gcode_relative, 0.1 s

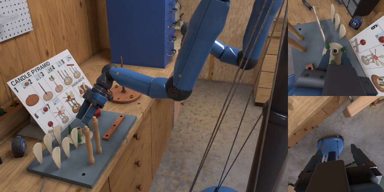R 426 -177 132, 0 0 -100, 0 -100 0, 94. L 512 442 102, 7 71 -70, 100 -9 0, 38. Base. Camera -293 913 692, 60 -63 -48, -73 -68 -3

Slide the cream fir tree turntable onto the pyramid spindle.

T2 G91 G1 X0.6 Y4.6 Z-9.5 A-0.5 B0.2 C-0.5 S37.9
